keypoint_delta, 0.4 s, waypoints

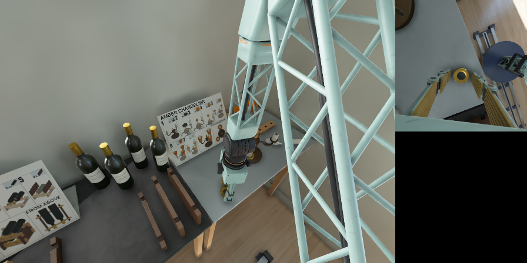R 139 752 375, 0 100 0, 5 0 -100, 70. Base. Camera 780, 0 69 72, 100 0 0

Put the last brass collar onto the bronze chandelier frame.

R500500500501500478499501522 B500500500
